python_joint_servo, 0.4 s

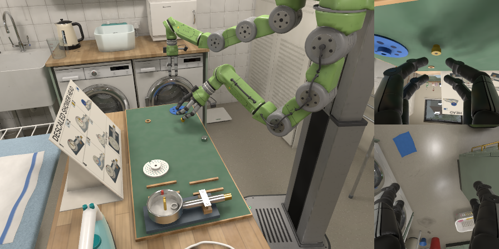R joints 36 68 -15 52 131 133 5, 579 -562 86, 0 0 -100, 0 100 0, 126, tips 18 -74 147, 18 74 147, -18 74 147, -18 -74 147. L joints -46 2 19 98 115 101 100, 535 -69 64, 74 4 -67, -5 100 0, 29, tips 18 23 147, 18 -23 146, -18 -22 147, -18 22 147. Torso joints 744. Base. Camera 524 994 653, -1 -85 -53, -100 3 -2
right.servo_j([0.631, 1.185, -0.255, 0.906, 2.287, 2.321, 0.086])
right.gripper.move(0.126)
right.move_thumb(0.018, -0.074, 0.147)
right.move_index(0.018, 0.074, 0.147)
right.move_middle(-0.018, 0.074, 0.147)
right.move_ring(-0.018, -0.074, 0.147)
left.servo_j([-0.799, 0.028, 0.338, 1.708, 2.000, 1.764, 1.752])
left.gripper.move(0.029)
left.move_thumb(0.018, 0.023, 0.147)
left.move_index(0.018, -0.023, 0.146)
left.move_middle(-0.018, -0.022, 0.147)
left.move_ring(-0.018, 0.022, 0.147)
torso.move(0.744)
base.move(0.000, 0.000, 0.000)

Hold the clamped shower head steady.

right.servo_j([0.630, 1.184, -0.255, 0.908, 2.285, 2.324, 0.084])
left.servo_j([-0.620, 0.263, 0.534, 1.347, 1.974, 2.508, 1.171])
left.gripper.move(0.030)
